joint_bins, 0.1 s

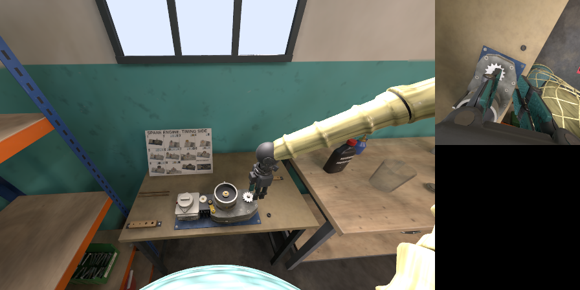R joints 137 43 29 136 -81 -50 -25, 514 -214 1001, 1 1 -100, -99 -12 -1, 35. Torso joints 714. Camera 136 -7 1575, 79 -6 -61, -7 -100 0

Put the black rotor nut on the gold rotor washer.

129 136 121 129 122 127 104 79 128
